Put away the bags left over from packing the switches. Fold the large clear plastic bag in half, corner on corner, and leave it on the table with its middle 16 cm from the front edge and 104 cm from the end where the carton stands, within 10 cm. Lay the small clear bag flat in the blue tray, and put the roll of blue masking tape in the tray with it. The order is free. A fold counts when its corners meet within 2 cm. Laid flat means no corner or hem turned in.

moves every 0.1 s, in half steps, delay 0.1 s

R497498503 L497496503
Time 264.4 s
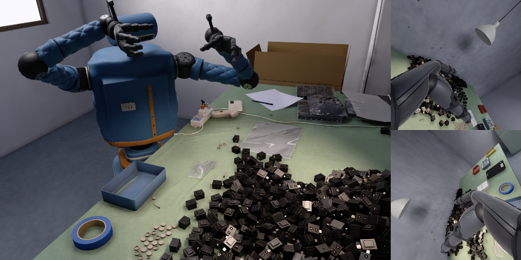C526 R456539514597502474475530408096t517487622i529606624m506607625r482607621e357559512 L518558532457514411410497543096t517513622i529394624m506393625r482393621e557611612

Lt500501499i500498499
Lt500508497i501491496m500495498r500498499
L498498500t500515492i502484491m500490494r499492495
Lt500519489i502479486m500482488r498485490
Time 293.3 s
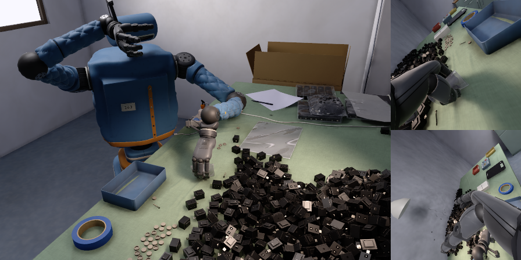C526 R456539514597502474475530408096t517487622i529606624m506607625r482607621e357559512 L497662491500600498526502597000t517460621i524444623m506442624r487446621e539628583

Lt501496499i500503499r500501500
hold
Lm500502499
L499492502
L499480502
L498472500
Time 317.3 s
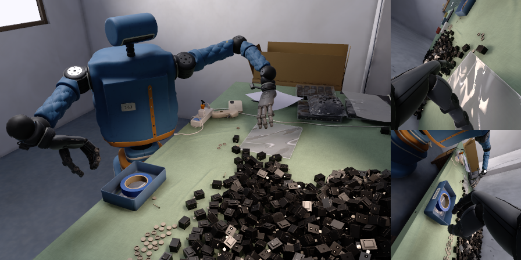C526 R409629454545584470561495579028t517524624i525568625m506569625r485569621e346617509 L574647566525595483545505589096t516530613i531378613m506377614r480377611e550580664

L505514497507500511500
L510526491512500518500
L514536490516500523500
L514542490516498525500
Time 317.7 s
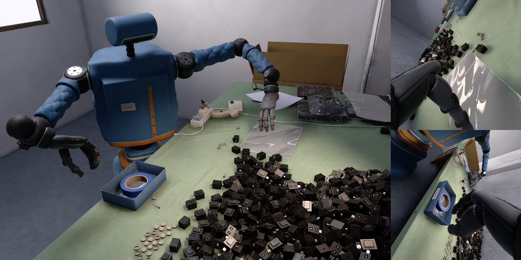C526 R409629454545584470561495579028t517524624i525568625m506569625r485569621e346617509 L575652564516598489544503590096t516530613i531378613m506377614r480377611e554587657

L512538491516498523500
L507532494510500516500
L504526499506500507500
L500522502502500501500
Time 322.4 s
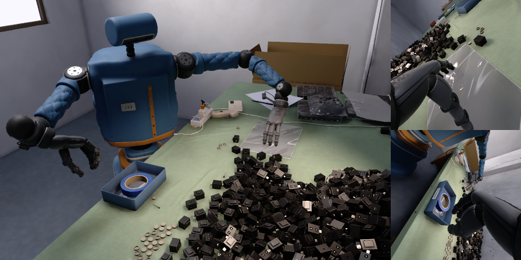C526 R409629454545584470561495579028t517524624i525568625m506569625r485569621e346617509 L578665563500600500544500590096t517527615i530382615m506379615r481382615e558596648

L496496501t500486506i500505502
Lt500488505
L496498499t500489504i500503501m500502501r500501501
Lt501494503i500500501m500501501r500502501
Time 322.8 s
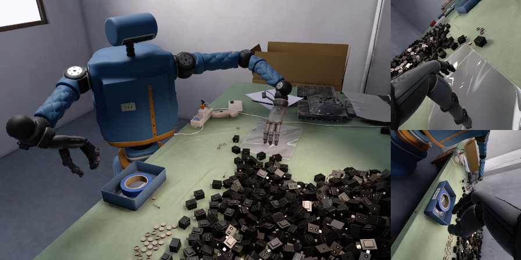C526 R409629454545584470561495579028t517524624i525568625m506569625r485569621e346617509 L578664563501600500543500590096t516518619i530389618m506384617r481384616e558595649

L498498500t501493503i500501501
L498498500t501497501i500499500
Lt501485503i499508504m500508505r501505503
L496498501t501484503i499509505r501507505
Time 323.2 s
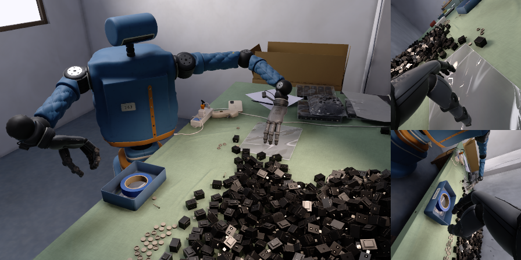C526 R409629454545584470561495579028t517524624i525568625m506569625r485569621e346617509 L578663563500600500544500590096t516516620i530389619m506385618r481386617e558595649

hold
Lt501490502i500504502
Lt501488503i500507503m500507503r501506500
hold
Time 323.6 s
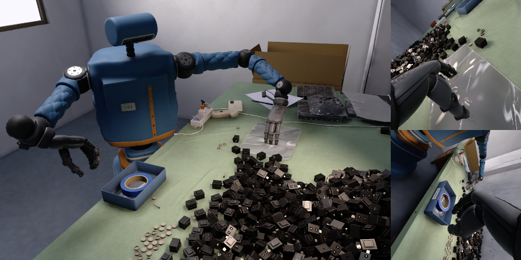C526 R409628454545584470561495579028t517524624i525568625m506569625r485569621e346617509 L578663563500600500543500590095t516505623i529397624m506392622r482393621e557595649

Li500506502m500506502
Lt501492502i500505501m500505501r500503500
Lt500492502i500506501m500509501r500504500
Lt500496501i500504500m500507500r501508500
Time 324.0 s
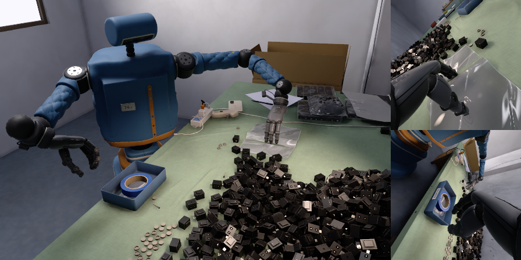C526 R409629454545584470561495579028t517524624i525568625m506569625r485569621e346617509 L578662563500600499543500590083t517500625i528403626m506398625r483400621e557595649

Lt500500501i500501500m500504500
Lt500502500i500498499
Lr500502500
Lt500502499
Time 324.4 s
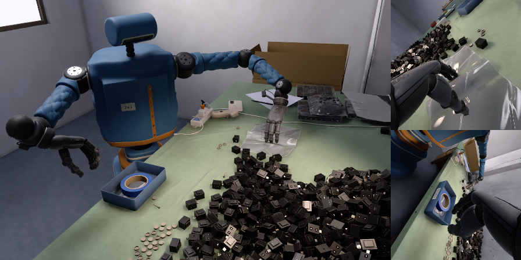C526 R409629454546584470561495579028t517524624i525568625m506569625r485569621e346617509 L578662562500600500543500590082t516501625i528404625m506402625r483406621e557595649

Lt500503499i500499500
Li500499500
hold
hold
hold
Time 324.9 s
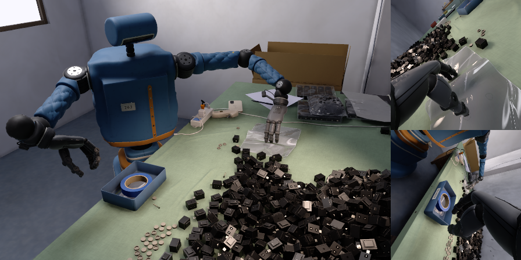C526 R409629454546584470561495579028t517524624i525568625m506569625r485569621e346617509 L578662562500600499543501590084t516502624i528403625m506402624r483407621e558595649

Lt500502499
hold
hold
Lr500501500
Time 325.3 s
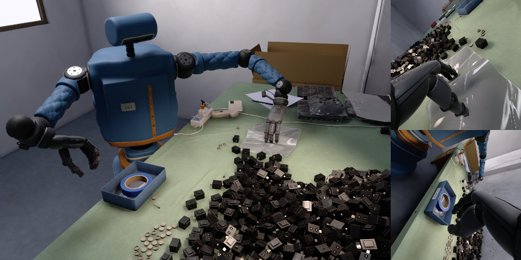C526 R409629454545584470561495579028t517524624i525568625m506569625r485569621e346617509 L578662562500600499543501590084t516503624i528403625m506402624r483407621e557595649

Li500501500m500501500
Lr500501500
Lr500501500
hold
Lt501500500
hold
Lt500501500i500499500m500500501r500499500
Lt500504500i500496500m500497501r499494501
L499504504t500506499i501494499m500495500r499489500
Lt501506499m500494500
